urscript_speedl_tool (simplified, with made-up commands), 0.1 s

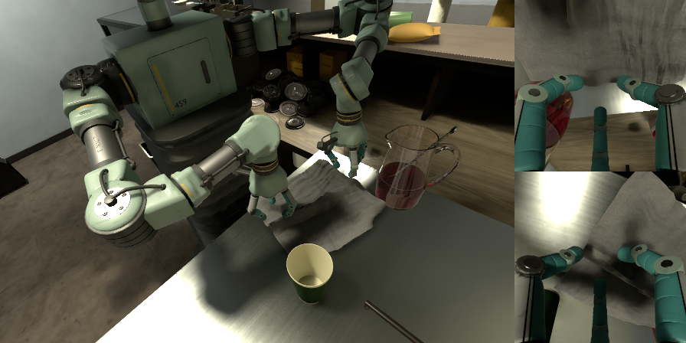R -40 536 430, 0 100 0, 84 0 54, 48, tips 0 -32 147, 28 16 146, -28 16 146. L 183 535 559, 5 100 -7, -87 8 48, 46, tips 0 31 147, 27 -16 146, -27 -15 147. Camera 1519, -10 68 73, 99 15 0

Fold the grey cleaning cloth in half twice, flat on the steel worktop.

right: speedl(in_tool([0.010, -0.006, 0.095, -0.19, 0.03, 0.08]), a=5)
right: rq_move(187)
right: set_thumb([0.000, -0.035, 0.020])
right: set_index([0.058, 0.029, 0.020])
right: set_middle([-0.056, 0.028, 0.020])
left: speedl(in_tool([-0.012, -0.004, 0.101, -0.25, 0.11, -0.11]), a=5)
left: rq_move(187)
left: set_thumb([0.000, 0.036, 0.020])
left: set_index([0.039, -0.029, 0.020])
left: set_middle([-0.049, -0.029, 0.020])
